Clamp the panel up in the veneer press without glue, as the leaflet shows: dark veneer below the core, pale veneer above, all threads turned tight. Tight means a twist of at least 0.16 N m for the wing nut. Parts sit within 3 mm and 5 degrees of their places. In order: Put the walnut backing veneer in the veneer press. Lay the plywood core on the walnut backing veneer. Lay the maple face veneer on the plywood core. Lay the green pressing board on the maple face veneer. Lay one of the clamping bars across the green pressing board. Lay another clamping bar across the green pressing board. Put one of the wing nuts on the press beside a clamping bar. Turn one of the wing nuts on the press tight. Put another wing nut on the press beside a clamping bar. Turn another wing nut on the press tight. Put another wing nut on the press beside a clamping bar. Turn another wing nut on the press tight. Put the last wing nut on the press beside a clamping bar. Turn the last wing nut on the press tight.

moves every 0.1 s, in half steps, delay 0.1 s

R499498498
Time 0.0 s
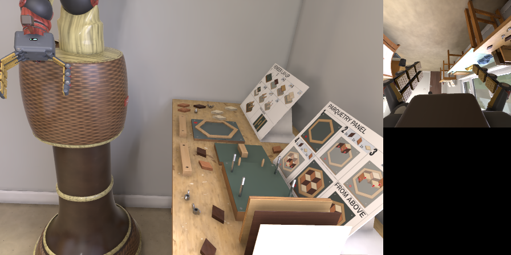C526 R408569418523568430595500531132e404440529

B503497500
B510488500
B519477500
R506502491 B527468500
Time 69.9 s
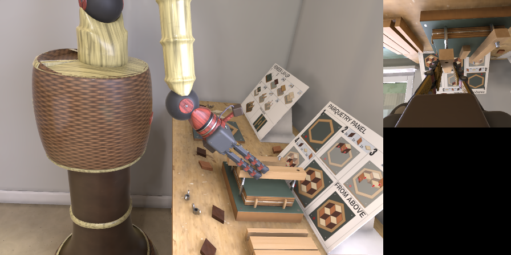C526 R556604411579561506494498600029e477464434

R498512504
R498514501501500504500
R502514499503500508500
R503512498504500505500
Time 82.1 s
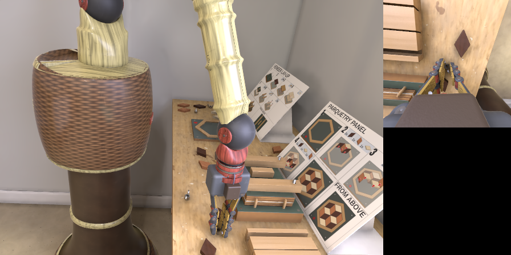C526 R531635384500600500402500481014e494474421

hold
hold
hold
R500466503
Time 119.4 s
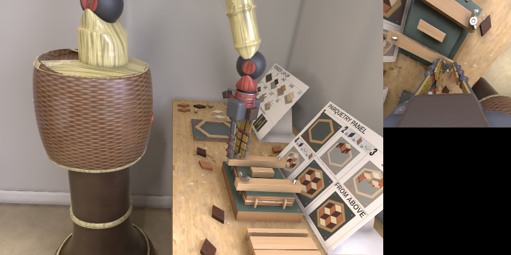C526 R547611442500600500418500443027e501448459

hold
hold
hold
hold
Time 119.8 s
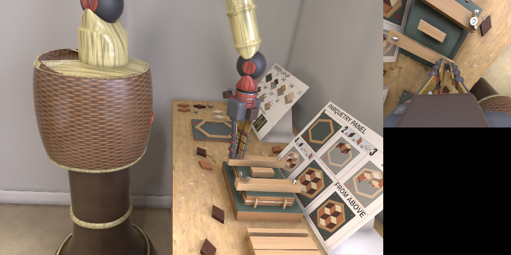C526 R547611442500600500418500443014e501448459

R496496501500506500500
R496496501500538500500
R496496501502574499500
R496496501502594499500
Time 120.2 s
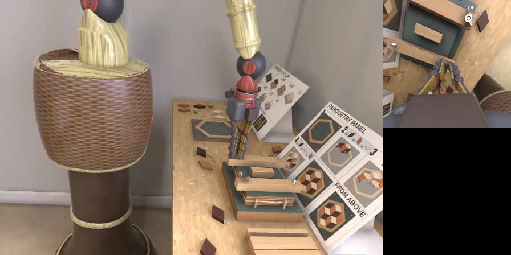C526 R547611442500600500409500460013e501448459

R496496501502598499500
R497496500502596499500
R497496500502592499500
R497496500502572499500
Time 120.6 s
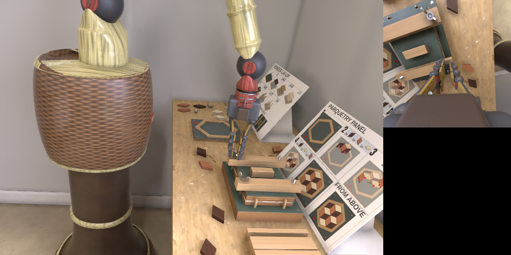C526 R547611442500600500404500527013e501448459

R497496500500548500500
R497496500499528498500
hold
hold
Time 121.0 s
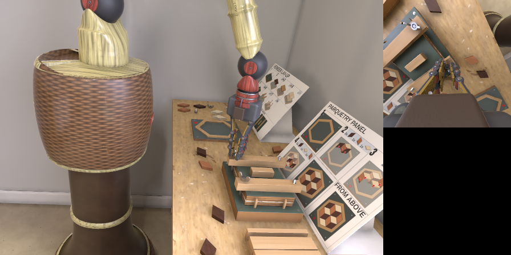C526 R547611442499600500415499552015e501449459

R496496501499506498517
hold
hold
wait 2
Re482520506
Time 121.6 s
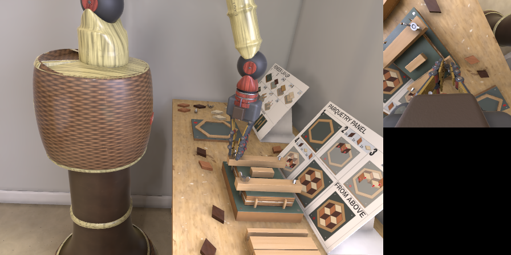C526 R547611442500600500415500553017e501448459

hold
hold
R498494501
R498472501
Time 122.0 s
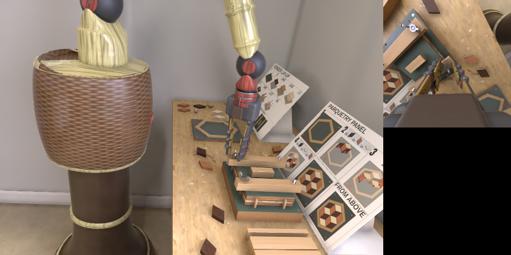C526 R547611442500600500416500555032e500449459

R496452508500494500500
R492452540501472502500
R480470578504446505500
R479492604502428506500
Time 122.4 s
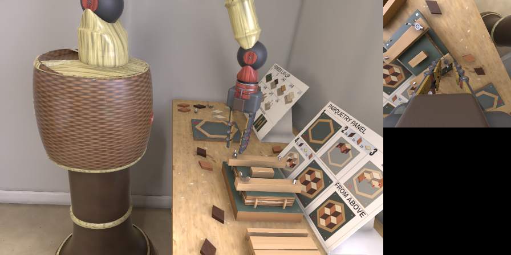C526 R546604445500600500412500547032e496444463

R479506611502420506500
R478514614503418508500
R479512611505418506500
R476512611506416505500
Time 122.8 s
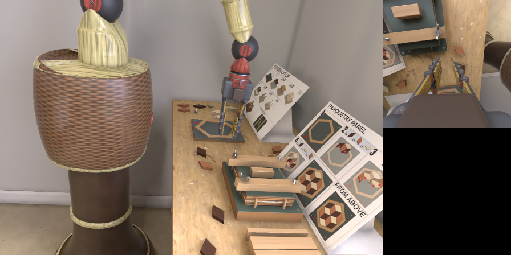C526 R542604467495600499400495494032e497442475

R476512611506414505500
R476512611506414505500
R477512612506414505500
R477514612507414503500
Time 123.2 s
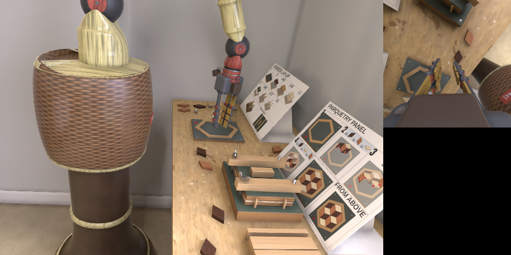C526 R537607491491600498423492437032e498443489

R478514610507414503500
R477512608507414503500
R476512611510414503500
R476514611508414501500
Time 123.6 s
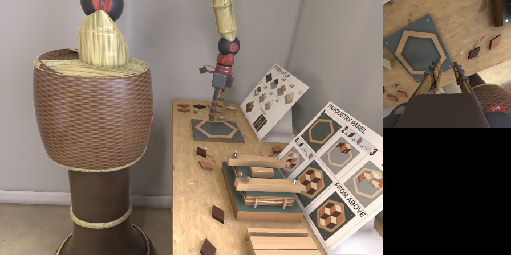C526 R533610514491599495476493403032e498446504

R478512610508416501500
R478512610508416501500
R478512610507418500500
R479512611509418499500
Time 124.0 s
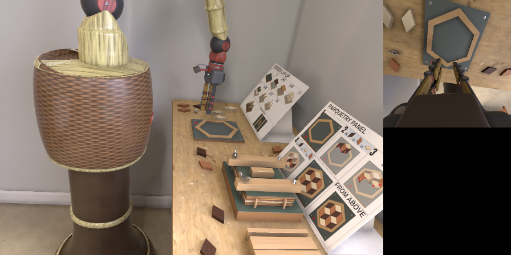C526 R529614538492600495537498407032e495449520

R479510611509418499500
R478510610508420497500
R478512607508424497500
R480512598508430497500
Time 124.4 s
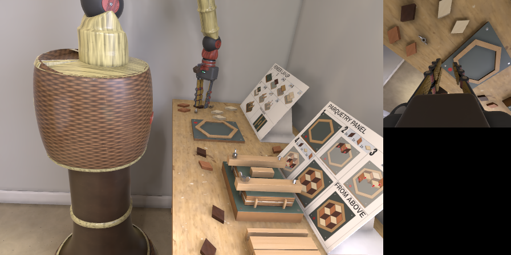C526 R525617561496600495583500444032e490453533

R481510587508438497500
R484516570506450498500
R488524555504462499500
R492526533504476499500
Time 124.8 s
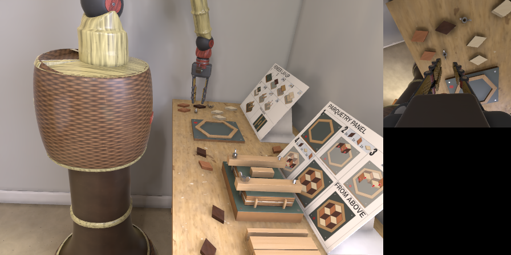C526 R521620580500600498599500486032e487458544

R496522515504488499500
R497516502
R499508498
R499500498
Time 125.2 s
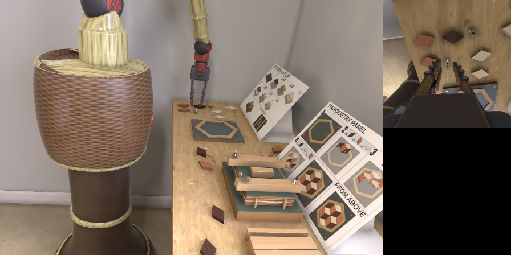C526 R520626585500600500600500498032e487463547

R499498498500500500500
hold
Re490514493
hold
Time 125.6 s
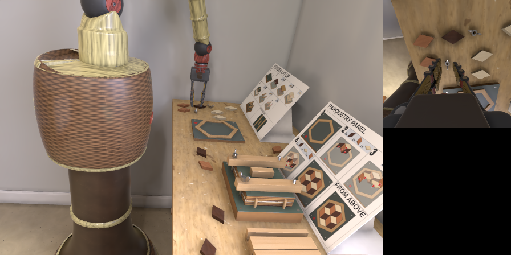C526 R520626585500600500600500498032e488464548

hold
R497508492
R499522488
R499530491
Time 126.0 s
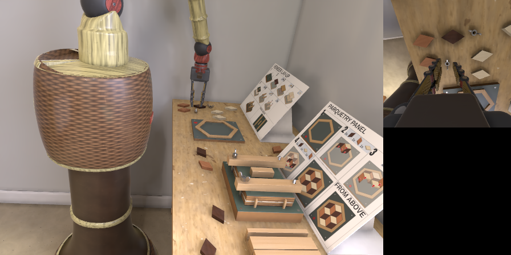C526 R520627584500600500600500498032e487465547

R499526496
R498522497
R498516497
hold
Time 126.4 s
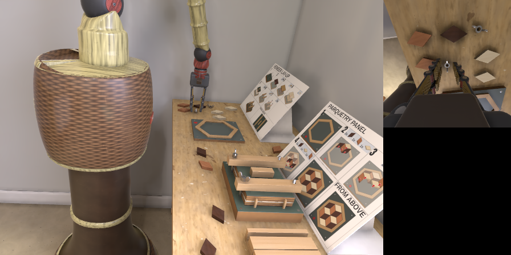C526 R520633583499600500600501498032e489470548

R498500497
hold
R498496497500498500468
R499496498
